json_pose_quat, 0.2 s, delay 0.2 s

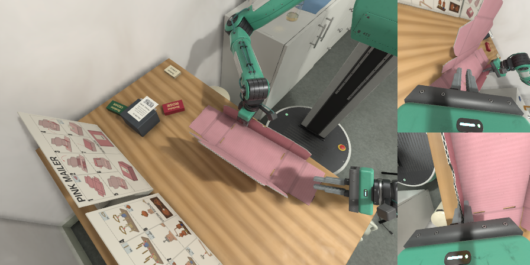R 502 -244 27, 1 0 -100, 100 8 1, 3. L 619 72 164, 29 -81 -51, -62 -57 54, 12. Base. Camera 952 -47 770, -33 -37 -87, -68 73 -6
{"right": {"position": [0.502, -0.244, 0.027], "rotation": [0.003, 0.678, 0.735, 0.002], "gripper": 0.003}, "left": {"position": [0.619, 0.072, 0.164], "rotation": [0.402, 0.838, -0.235, 0.286], "gripper": 0.012}, "base": [0.000, 0.000, 0.000]}

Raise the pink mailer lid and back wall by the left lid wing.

{"right": {"position": [0.526, -0.240, 0.026], "rotation": [0.003, 0.679, 0.734, 0.002], "gripper": 0.000}, "left": {"position": [0.650, 0.089, 0.146], "rotation": [0.337, 0.932, -0.065, 0.117], "gripper": 0.008}}
